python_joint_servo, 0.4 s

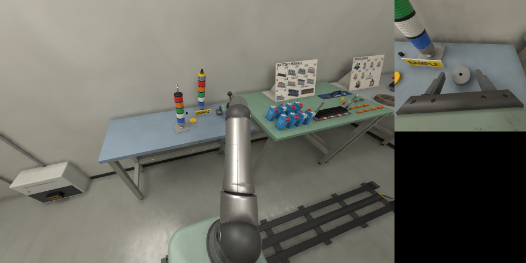R joints 21 61 -16 60 77 40 92, 805 -294 802, 76 14 -64, 17 -98 0, 74. Torso joints 380. Base. Camera 11 128 1396, 70 -20 -69, -27 -96 0
arm.servo_j([0.363, 1.061, -0.283, 1.041, 1.345, 0.696, 1.603])
arm.gripper.move(0.074)
torso.move(0.380)
base.move(0.000, 0.000, 0.000)

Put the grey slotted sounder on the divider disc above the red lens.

arm.servo_j([0.365, 1.156, -0.269, 0.947, 1.348, 0.674, 1.615])
